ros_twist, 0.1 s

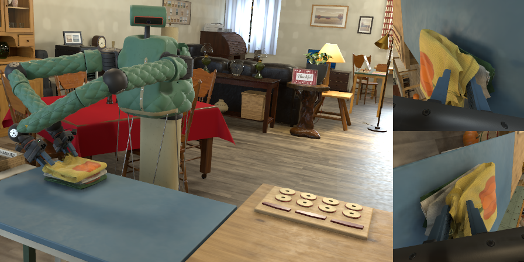R 673 -17 73, 14 76 -63, 0 64 77, 28. L 825 -19 73, -13 76 -64, 0 -64 -77, 29. Base. Camera 2170 1348 746, -87 -42 -25, -44 89 6

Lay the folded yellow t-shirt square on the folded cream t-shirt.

right_twist: {linear: {x: 0.002, y: -0.034, z: 0.003}, angular: {x: 0.00, y: 0.00, z: 0.00}}
right_gripper: {position: 0.028}
left_twist: {linear: {x: 0.005, y: -0.048, z: 0.012}, angular: {x: 0.00, y: 0.00, z: 0.00}}
left_gripper: {position: 0.029}
cmd_vel: {linear: {x: 0.000, y: 0.000}, angular: {z: 0.00}}
